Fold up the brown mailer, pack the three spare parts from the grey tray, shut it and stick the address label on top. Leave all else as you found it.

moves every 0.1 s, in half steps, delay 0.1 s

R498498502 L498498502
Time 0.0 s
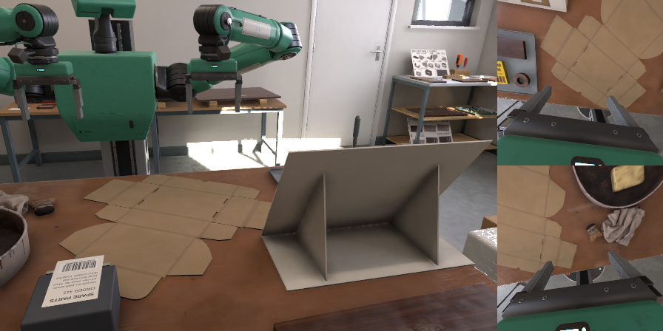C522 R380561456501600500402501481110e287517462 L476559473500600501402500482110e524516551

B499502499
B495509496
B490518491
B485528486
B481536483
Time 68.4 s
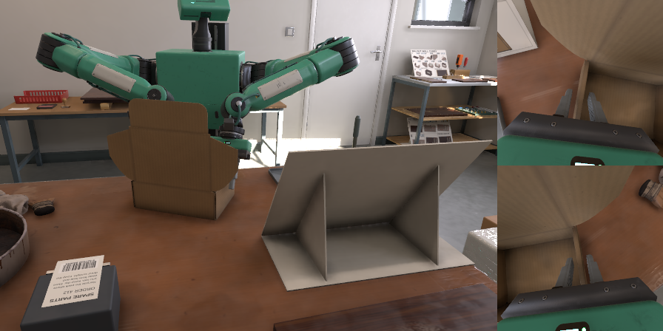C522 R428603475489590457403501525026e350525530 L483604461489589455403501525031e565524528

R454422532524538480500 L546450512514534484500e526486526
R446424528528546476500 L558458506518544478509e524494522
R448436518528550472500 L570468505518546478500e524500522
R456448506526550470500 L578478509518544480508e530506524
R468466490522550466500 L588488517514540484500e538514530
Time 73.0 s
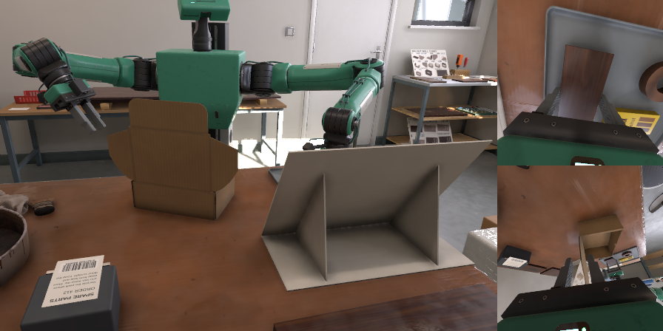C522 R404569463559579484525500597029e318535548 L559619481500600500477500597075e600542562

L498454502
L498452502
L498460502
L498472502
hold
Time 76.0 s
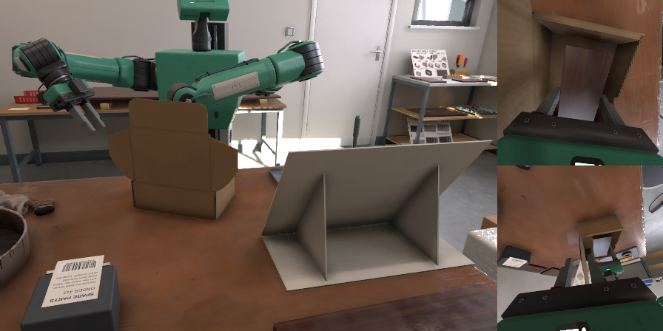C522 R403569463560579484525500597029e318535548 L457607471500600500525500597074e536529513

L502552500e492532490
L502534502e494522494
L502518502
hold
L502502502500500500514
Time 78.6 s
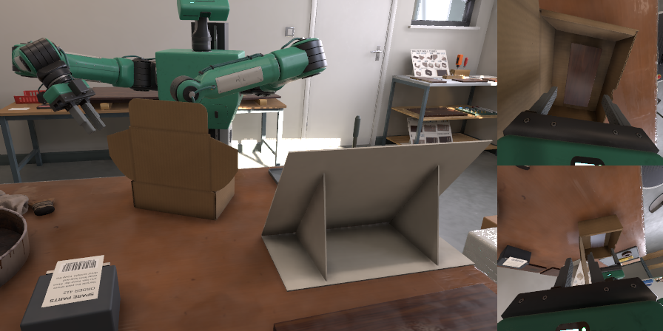C522 R403569463560579484525500597029e318535548 L460598470500600499525501597089e539526515

L586474511500470500500e566484531
L594486525500456500497e576490537
L598496535500446500500e580494543
L598500541502442500500e582496549
L598502543502440500500e578500551
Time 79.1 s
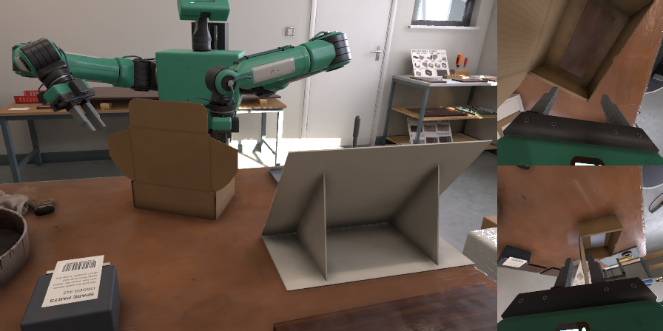C522 R403569463560579484525500597029e318535548 L483594475500600499488501599086e558521524

L598500543502440500500e576500557
L598500543500438500500
L598500543500438500496
L598500541502440498500
L598500541502440498500e565522567
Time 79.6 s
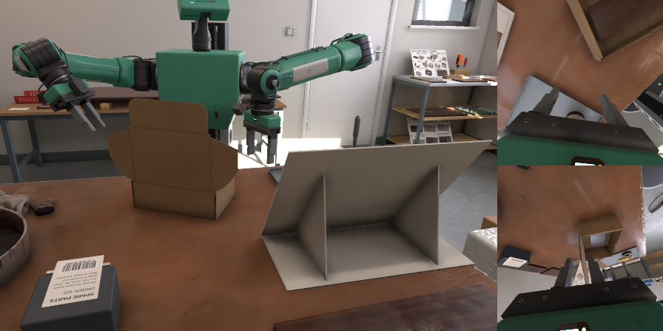C522 R403569463560579484525500597029e318535548 L510594487499600499436501577082e580522542

L598500543500440500500e565526575
L598500543500440500500e565546577
L598500543500438500500e559556578
L598500543502438500497
L598500543502440500500
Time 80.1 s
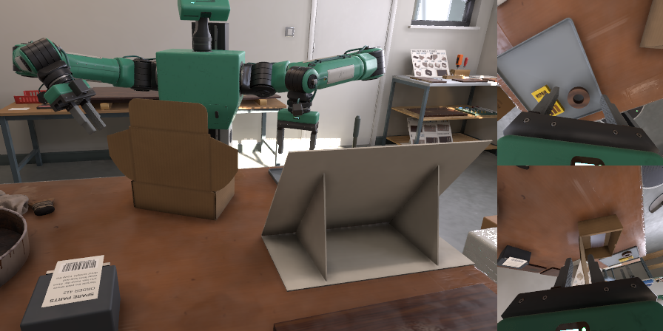C522 R404569463559579484525500597029e318535548 L536595498500600499405500530079e599533563

L596500543500440500500
L592500541500442498500
L586498539502446498500
L566498529502460500500
L542498520500474500500
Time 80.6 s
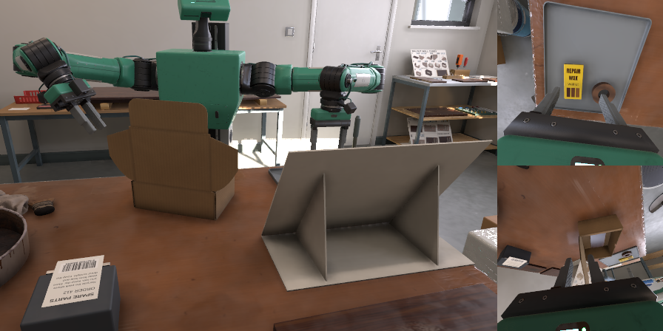C522 R404569463559579484525500597029e318535548 L560595508500600500402500478079e609548586

L520498510500486498500
hold
hold
hold
hold
hold
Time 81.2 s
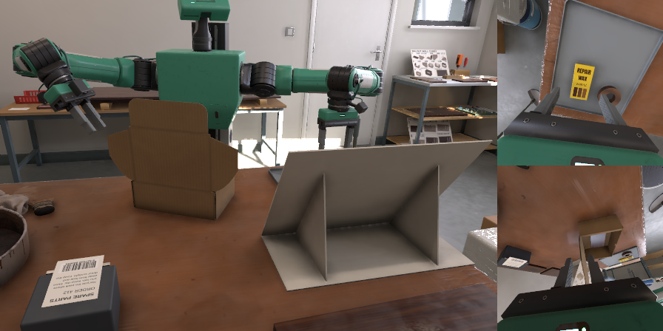C522 R404569463559579484525500597029e318535548 L564596510500600500405500470079e610552590

hold
L496496502
hold
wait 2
L496518502
L494540504
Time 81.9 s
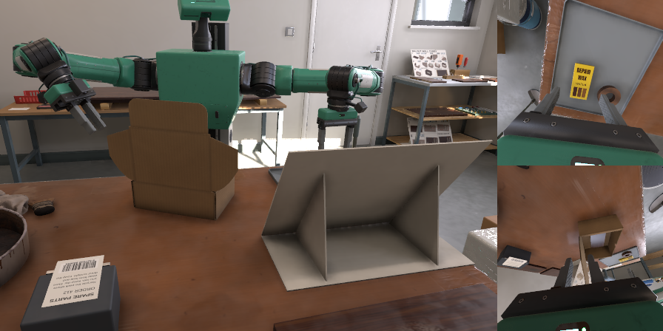C522 R404569463559579484525500597029e318535548 L564596510500600500405500470079e610552590

L494562506
L492574506
L494574506
L496564502
L498548502
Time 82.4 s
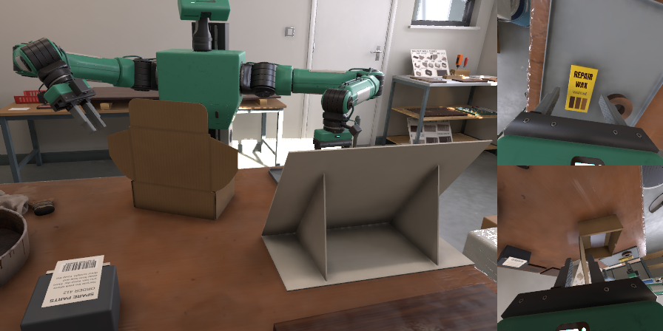C522 R404569463559579484525500597029e318535548 L563614511500600500405500470079e610554591

L498530502
L498514502
hold
L500498502
L500498502500500500460
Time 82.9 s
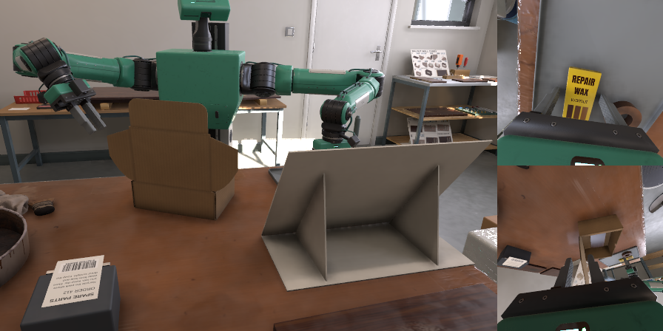C522 R404569463559579484525500597029e318535548 L562620511500600500405500470079e610554590

L500498502500500500460
L498496502500500500460
L498496502500500500479
L498496502
L498486502
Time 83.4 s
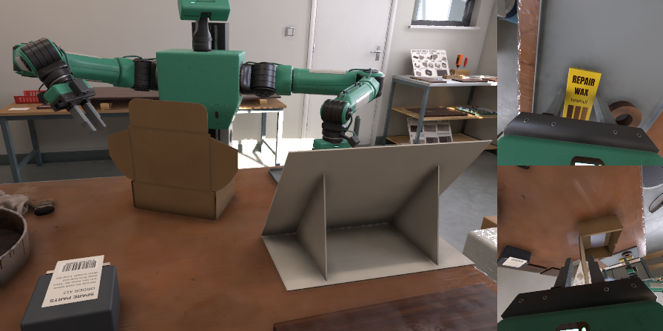C522 R404569463559579484525500597029e318535548 L562620511500600500405500470053e610554590

L498474502
L498460502
L500452502
L500456504
L498468502
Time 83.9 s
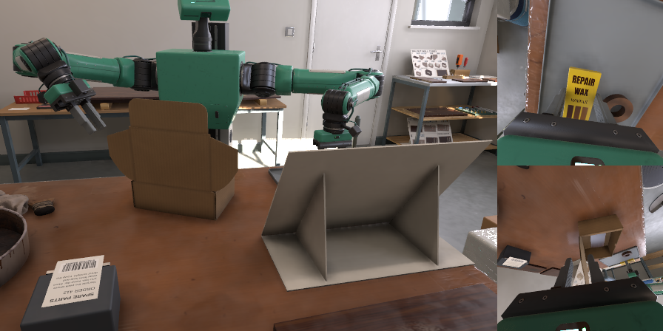C522 R404569463559579484525500597029e318535548 L563611511500600500405500470053e610554591

L498482502
hold
hold
hold
L486488498
L468474492
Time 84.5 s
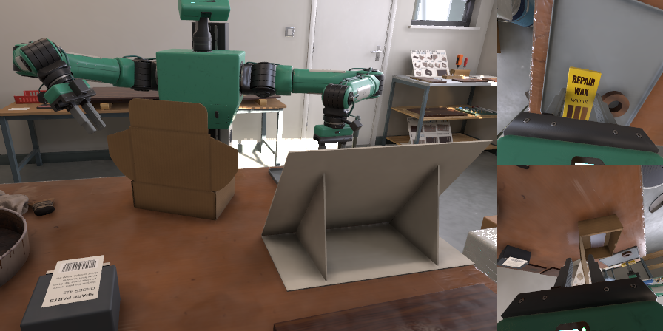C522 R404569463559579484525500597029e318535548 L563609511500600500405500470053e610554591

L444456484
L424444479500502500500
L408446473500508500500
L398458471500512500500
L390474469500518500500
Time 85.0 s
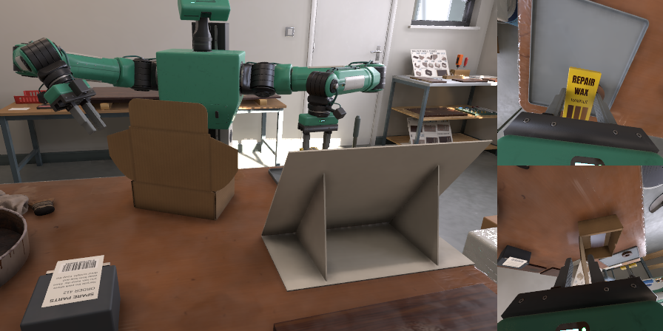C522 R404569463559579484525500597029e318535548 L547598506500600500404500472053e606545577

L386488467498522502500e447446402
L386494465498524502500e439452403
L386494465500526502500e431458403
L384496467500526502500e423466405
L384496467498526500500e417470409
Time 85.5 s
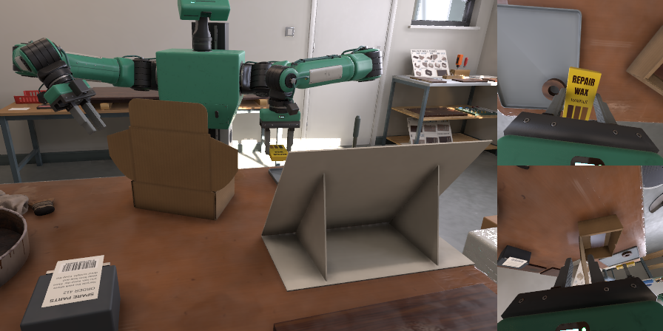C522 R404569463559579484525500597029e318535548 L517595496500600500400500492053e591532551

L386496465498526500500e413476415
L386496465500526502500e407484419
L386498465500524502500e403488425
L386496467498522502500e399492431
L386498467498518500500e397496437
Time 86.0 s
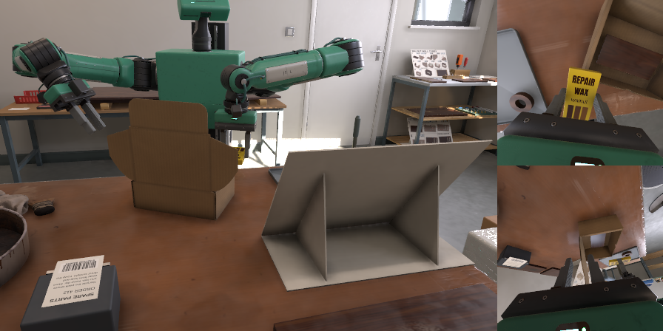C522 R403569463559579484525500597029e318535548 L487594487500600500401500515053e568525529

L388500465498514500500e394500443
L390504465e394506451
L394510467e396512457
L410526473500500502500e410520465
L430542479
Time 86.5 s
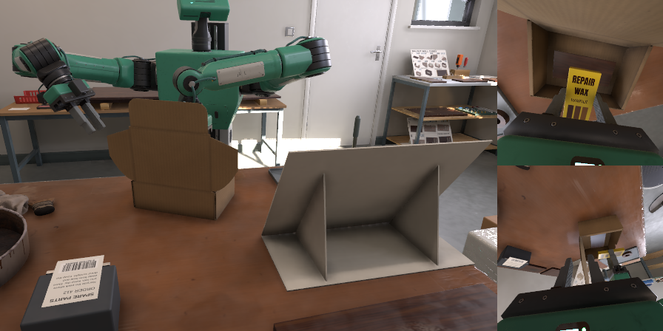C522 R403569463560579484525500597029e318535548 L456596477501600500403501525053e540525515

L460562484
L482572490
L498568496
L502556500e490530492
L504536502e494516496
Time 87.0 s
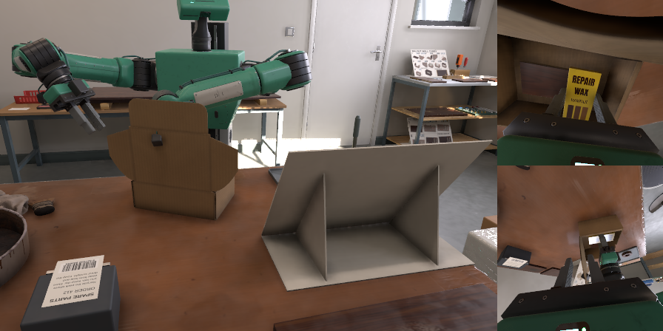C522 R403569463560579484525500597029e318535548 L445611473500600500403500525053e528535510

L502516502
L502504502
L502504502500500500514
hold
hold
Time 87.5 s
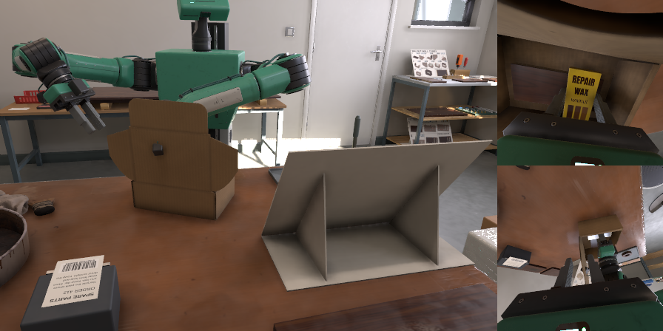C522 R403569463560579484525500597029e318535548 L445616474501600499403501525054e527536509

hold
L502498500
hold
hold
L502498502
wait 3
L504498502
hold
hold
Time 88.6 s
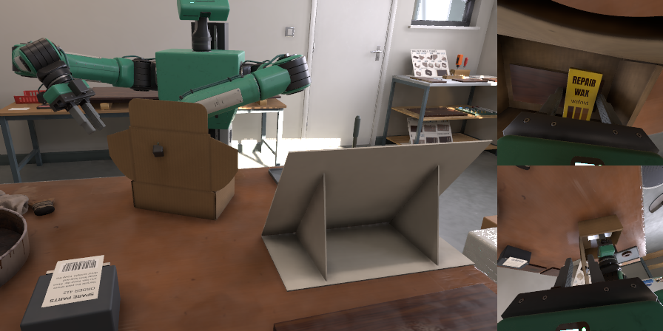C522 R403569463560579484525500597029e318535548 L446617473500600499403501525067e528537509

hold
L502484502
L502466502
L502438502
L506420502
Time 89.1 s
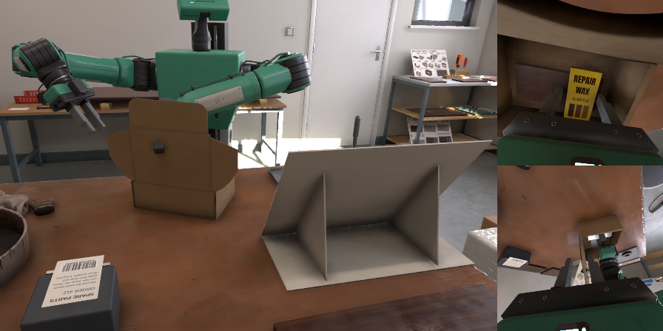C522 R403569463560579484525500597029e318535548 L446614473500600499403501525067e528535510

L522418500e520462514
L544430498500504500503e532466516
L572450503500516500500e560480521
L592470515500528500503e582494527
L608486531500542500500e600504535
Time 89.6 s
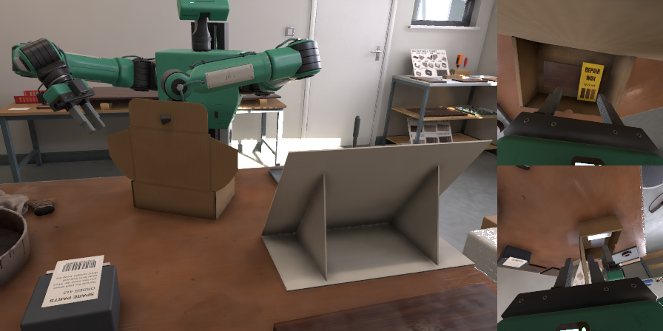C522 R403569463560579484525500597029e318535548 L457595474500600499406501533073e542526516

L612496545500554500504e606510543
L614500553500562498500e606514551
L616502555500564498504e605516559
L616502555500562498500
L616502555500562498504
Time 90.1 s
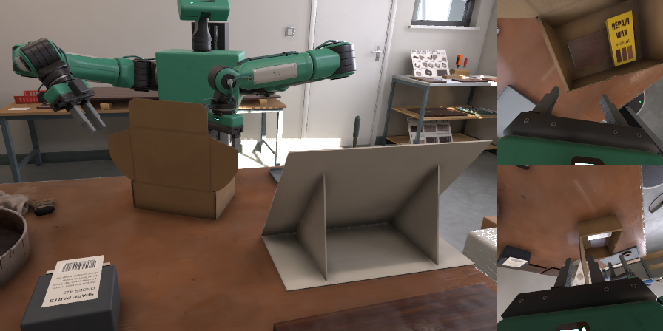C522 R403569463560579484525500597029e318535548 L484594485500600499431501572081e566528527

L614502555500564498500
L616502555500564498505e585526587
L616502555502564498500
L614500555502562498503
L610500553500560498500
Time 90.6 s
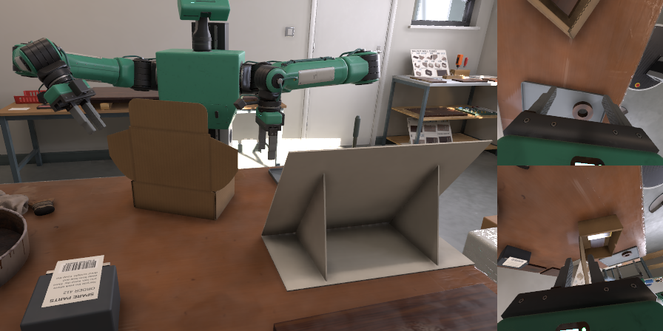C522 R404569463560579484525500597029e318535548 L515595499499600499482501598090e592536551

L602502549500556498500
L578502537500542498500
L550500524500528498500
L522498512500514498500
L506498506
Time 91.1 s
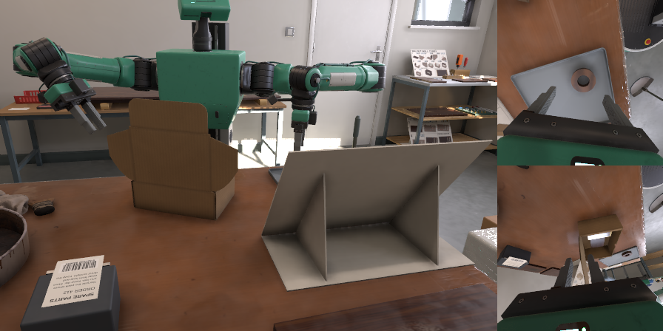C522 R404569463559579484525500597029e318535548 L538596510499600499526501597093e605546574

L500498502
hold
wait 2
L498498502
L496498502
hold
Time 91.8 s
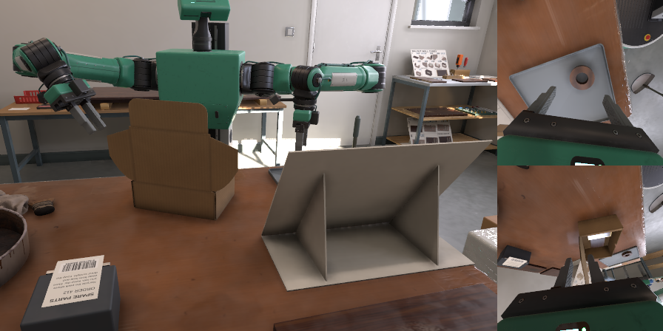C522 R404569463559579484525500597029e318535548 L539596510500600499527501596093e606546575

hold
hold
L498516504
L496538506500498500500
L496562508
L496576508500496500500e500506498
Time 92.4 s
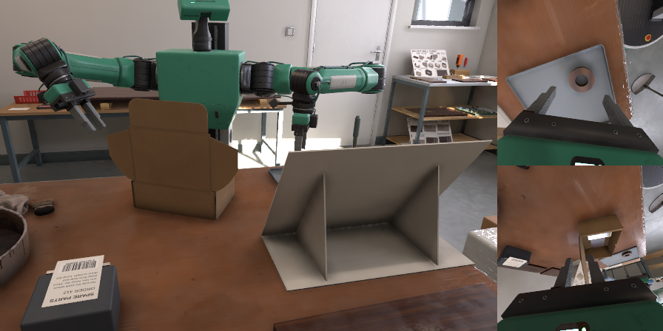C522 R404569463559579484525500597029e318535548 L538601511500600499526501596093e606548575

L496574506
L498562504
L498548504
L500532502
L500516502
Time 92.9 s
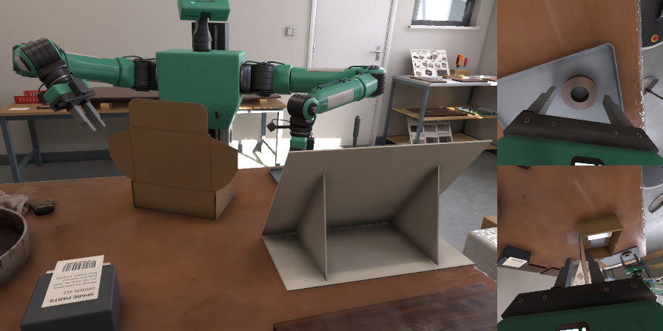C522 R404569463559579484525500597029e318535548 L537618512500600500525500597093e605549574

L498504502
hold
L498496500500500498460
L500498502
L500498502
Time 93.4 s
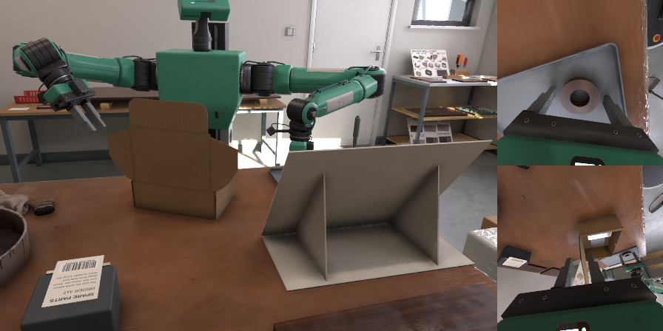C522 R404569463559579484525500597029e318535548 L537620512500600500525500597085e605550573

hold
L500496502
L500488502
L498476502
L498460502
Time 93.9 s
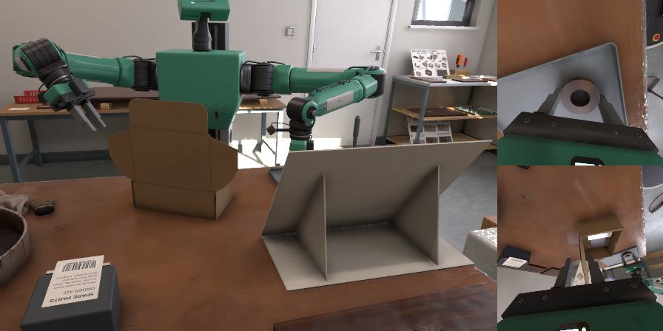C522 R404569463559579484525500597029e318535548 L538618512501600500525500597071e605550573

L498450502
L500456502
L500468504
L500482502
hold
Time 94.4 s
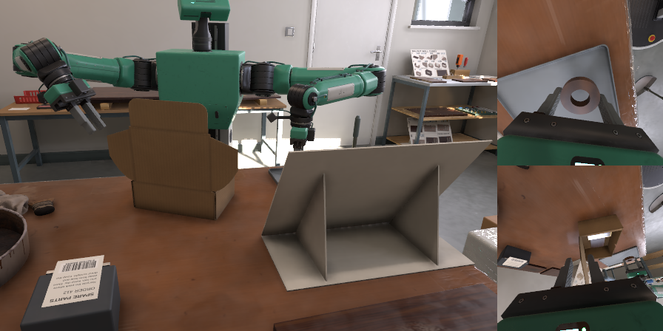C522 R404569463559579484525500597029e318535548 L538609512501600500525500597071e606548575

hold
L498498502
L496496502
L486488494
L472474486
L452456472
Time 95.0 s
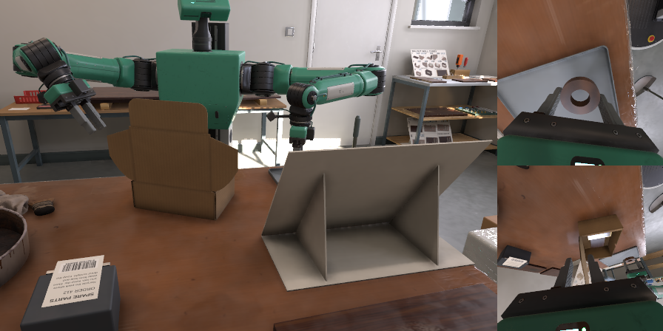C522 R404569463559579484525500597029e318535548 L536608511501600500525500597071e605548573

L434444463e465460426
L418448455500500502500e449450412
L410458449
L404472445
L399484441
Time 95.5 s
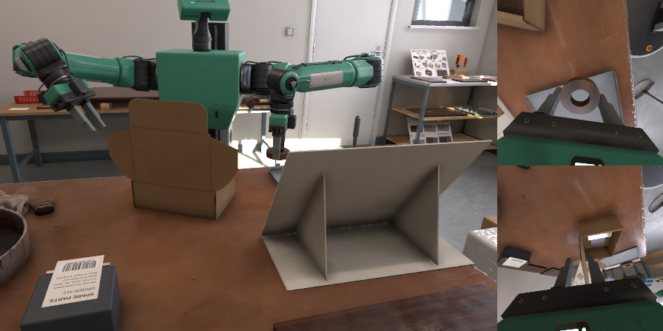C522 R404569463559579484525500597029e318535548 L519596500500600500525500597071e594538554

L397492441
L397496441e409476415
L397498441
L397498441
L400504443
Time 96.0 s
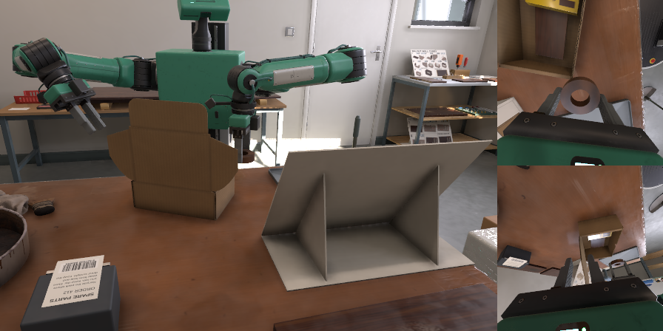C522 R403569463559579484525500597029e318535548 L492594484501600500525500597071e571531530

L406510443
L422526451e416512453
L440544463e434520465
L464562478e456532474
L484574490e476540482
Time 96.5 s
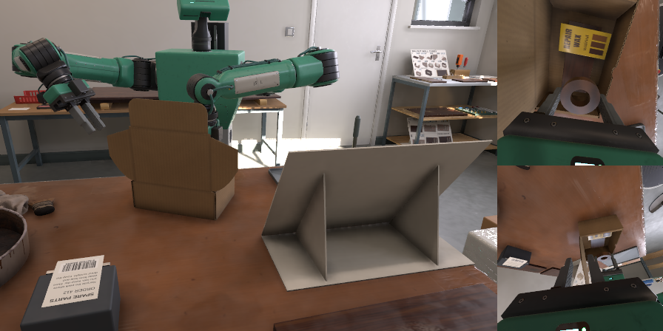C522 R403569463560579484525500597029e318535548 L468600470501600500525500597071e548533516

L498570496e488538488
L502556500e492528492
L502536500e498524496
L502518502e496514496
hold
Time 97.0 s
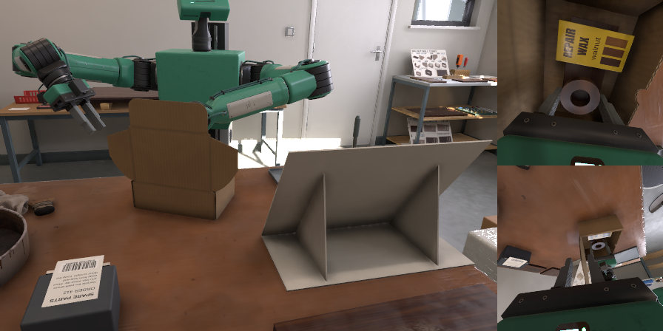C522 R403569463560579484525500597029e318535548 L466616468500600500525500597071e545541513

L502504502500500500514
hold
hold
hold
hold
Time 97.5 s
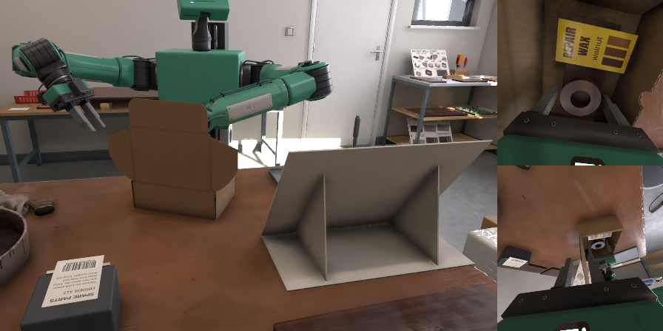C522 R403569463560579484525500597029e318535548 L466617468500600500525500597085e545541513

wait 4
L502498502
hold
L502498502
hold
hold
L502484502
L502468502
L500444502
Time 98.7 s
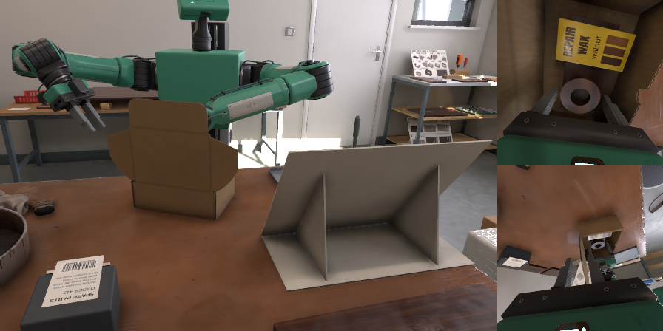C522 R403569463560579484525500597029e318535548 L467615468500600500525500597085e545541513

L502426504500500502490
L512414502500500504500e512464512
L528414500502500508473e528466520
L548416498504500514500
L564420495506500520480
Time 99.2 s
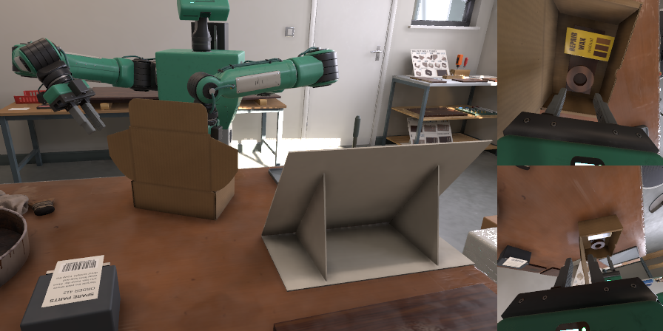C522 R403569463560579484525500597029e318535548 L470595468496600500525501597052e549533517

L570422491506498524500
L570424485506498524496e554498532
L564424471504500520500e534492524
L558424460504500518500
L546430448504500516500
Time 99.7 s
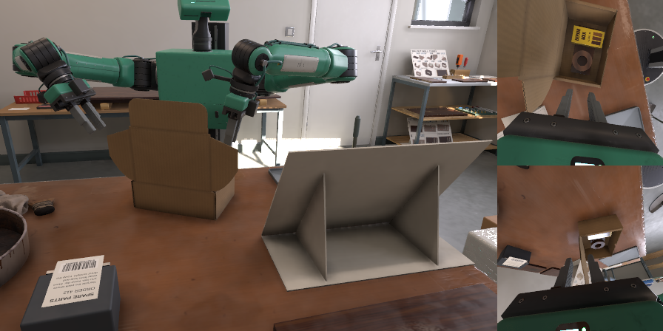C522 R404569463559579484525500597029e318535548 L488574462476597505524501597030e565531526

L535442438504500514500
L515464430502500510500
L497486426e434498463
L489500438e434498465
L488502458500498500500e446502472
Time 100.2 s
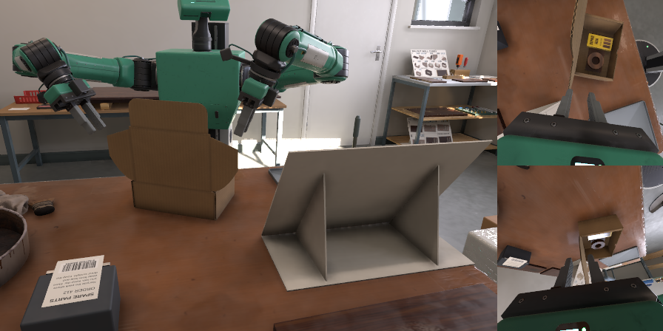C522 R404569463559579484525500597029e318535548 L493564444467594508524500597030e557530521

L494502480
hold
hold
hold
hold
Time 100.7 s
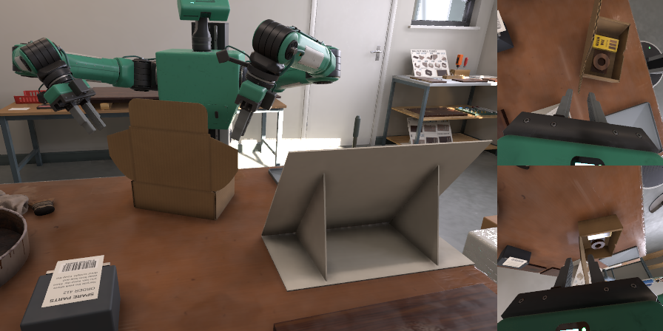C522 R403569463560579484525500597029e318535548 L492565440467594508523500597030e551530518

hold
hold
L498498502
hold
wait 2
R510510502 L496514506
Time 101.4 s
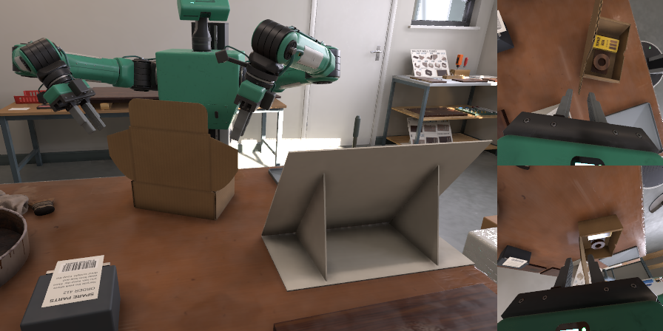C522 R403569463560579484525500597029e318535548 L492565440467594508523500597030e551530518

R522524500500502500500 L490530508500500500497
R534538498 L484546510
R538544496500502500491 L480552508498500500493
R534540496 L482548508e498520492
R524528498498502500488 L488534508500500500491e496512494
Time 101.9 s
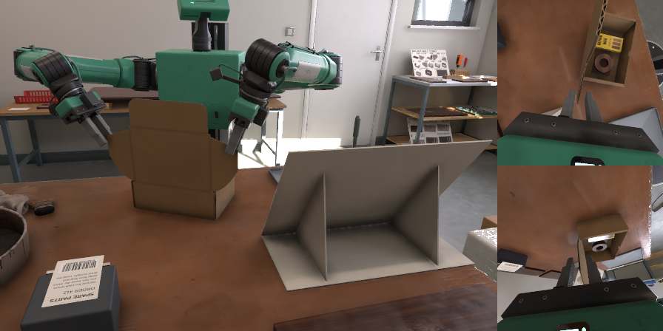C522 R411579461559579484527499596020e321539544 L488576441467594507523501597020e553535518

R512514502498506500500 L494516508500494500500
R508504510500514500500 L496504510500484500500
R508498516500532500500 L500498514500468500500
R510496522498548500500e488456522 L502496520500454500500
R512496524498556500500e498440520 L500496524500446500500
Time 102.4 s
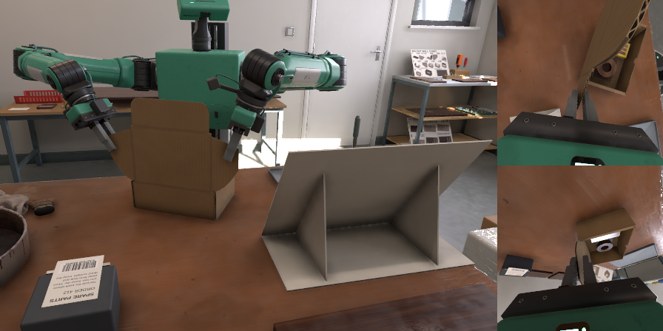C522 R414581464554579471547500588012e319534547 L487579444466594500501500600011e559535521

R516496524500558500503 L498496524500442502503
R518498522500558500500 L496498522500442502500e526484520
R520498520498558500496 L494500520500444500496e518476518
R522496518498558500500 L490498520500444500500e508476512
R526496516500558500500 L488498520500442500500e504478510
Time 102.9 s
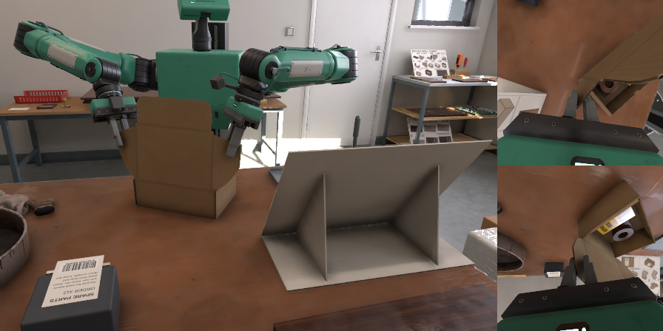C522 R419581469535579449582500557012e323519549 L486579449470594484455501589011e566531526

R526496512500560500497 L484498518500442502497e496478504
R528496510498560500500 L482498518500442502500e490478500
R528496506498560500500 L482498516500442500500e482476496
R528496504500558500503 L480498514500442500500e476472494
R528498502498558498500 L480498512500442502503e470474490
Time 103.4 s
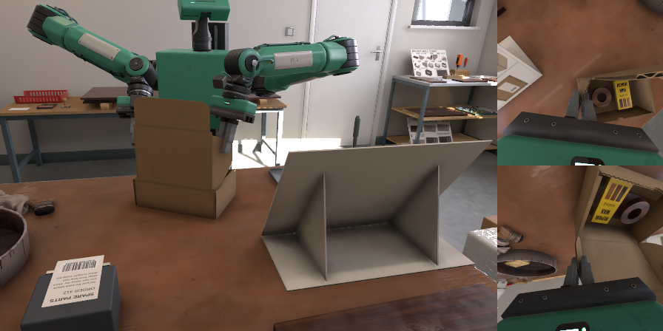C522 R426581471504579438600500507007e341508542 L482579453482594470416501554007e565525528

R528498502496556500500 L480500512500446502500e468474490
R524498502498548500500 L482500512498456500500e470480490
R518498502498534500490 L486498508498466500490e476488490
R508498504500518500500e528510486 L492498506500482500500e486496492
R504498504 L494498504500494500500
